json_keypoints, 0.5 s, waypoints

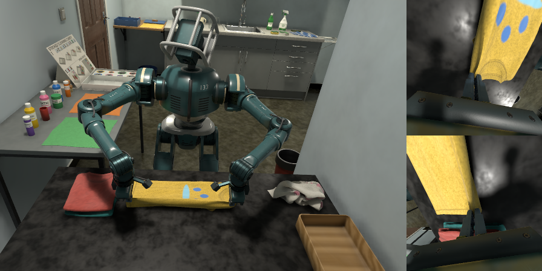R 506 -210 788, -27 0 -96, 96 1 -27, 5. L 506 185 789, -26 0 -96, -96 0 26, 4. Base. Camera 1253 -2 1540, -85 6 -52, 2 100 8
{"right": {"points": [538.2, -210.4, 903.3, 494.3, -210.5, 791.0, 518.1, -210.3, 784.3]}, "left": {"points": [537.3, 185.5, 904.4, 494.1, 185.2, 791.7, 517.6, 185.3, 785.4]}, "base": [0.0, 0.0, 0.000]}

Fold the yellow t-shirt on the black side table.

{"right": {"points": [558.5, -209.4, 884.5, 509.7, -209.4, 774.1, 534.8, -209.2, 766.1]}, "left": {"points": [557.4, 184.7, 884.3, 508.9, 184.4, 773.7, 534.1, 184.6, 765.8]}, "base": [-0.2, 0.2, 0.000]}
